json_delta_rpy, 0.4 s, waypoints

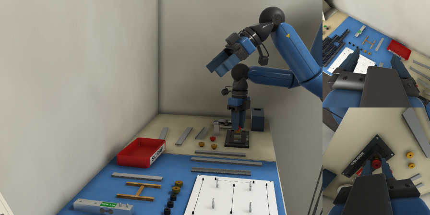R 456 -18 78, 0 0 -100, 47 88 0, 31. L 480 409 362, 68 33 -66, 43 -90 0, 94. Base. Camera 268 1574 497, 31 -93 -21, -95 -31 0

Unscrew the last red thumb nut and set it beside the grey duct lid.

{"right": {"position": {"x": -0.1, "y": -0.1, "z": 0.6}, "rotation": {"roll": 0.0, "pitch": 0.0, "yaw": -53.7}}, "left": {"position": {"x": -0.2, "y": -0.2, "z": 0.1}}}
